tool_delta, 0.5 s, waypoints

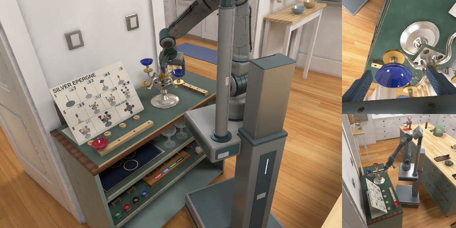R -24 578 1256, 8 91 42, -97 -3 25, 94. Base. Camera 839, -4 55 83, 100 7 0

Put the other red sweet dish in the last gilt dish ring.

R684574479497501490500 B500500500
